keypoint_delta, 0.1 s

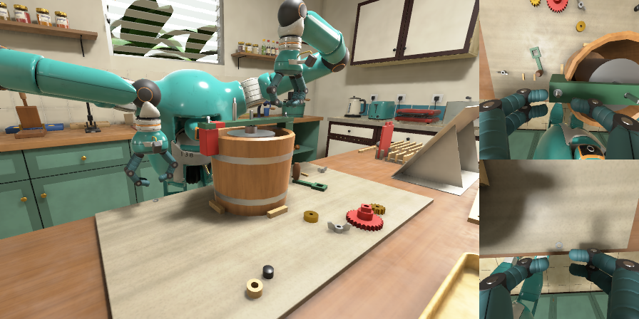R -234 233 573, -2 100 0, -81 -1 -59, 26, tips 0 -22 129, 12 21 130, -12 21 131. L 132 32 657, -1 100 0, -82 -1 -57, 30, tips 0 24 130, 12 -22 131, -12 -23 130. Base. Camera 296, 0 28 96, 100 0 0

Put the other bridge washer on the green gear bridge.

R500511499t500500500i500500500m500500500 L500495500t500500500i500500500m500500500
